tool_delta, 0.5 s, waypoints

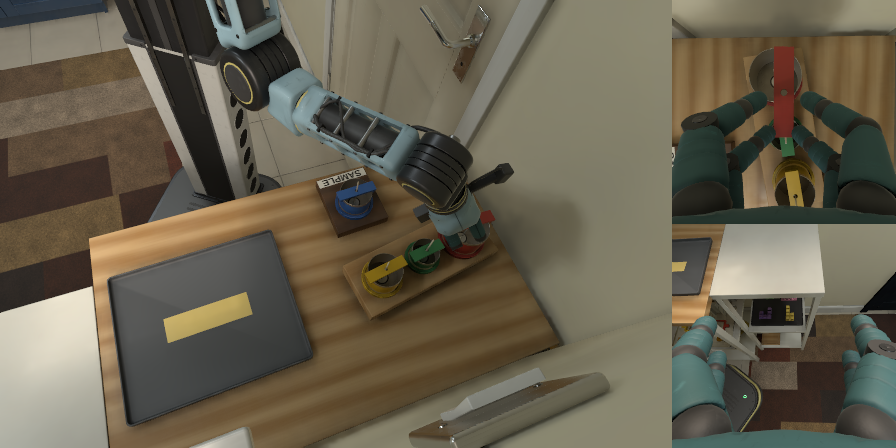R -732 486 365, 30 65 -70, -93 5 -35, 112, tips 19 -66 131, 19 66 131, -19 66 131, -19 -66 131. L 237 574 298, 45 88 15, 32 0 -95, 28, tips 19 22 131, 19 -22 131, -19 -16 132, -19 15 133. Base. Camera 734, 6 89 45, 100 -6 0

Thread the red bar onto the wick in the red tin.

R500500500500500500500 L520494527508501483501t500500500i500500500m500514495r500486495 B500500500
